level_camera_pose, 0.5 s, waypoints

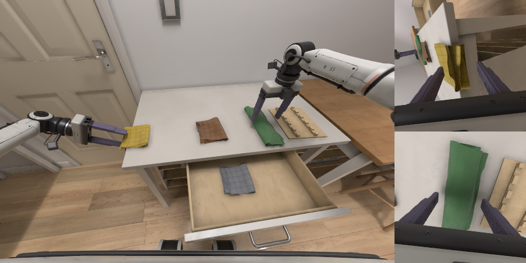R 313 401 450, 0 100 -1, 99 1 14, 104. L -337 458 369, 86 51 11, -50 86 -6, 80. Base. Head 0 48. Camera 1259, 0 74 67, 100 0 0
R578600362500600499599501514104 L416614342586551511450586494080 B500500500 E500500

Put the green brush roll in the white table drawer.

R578611363500600500599499513104
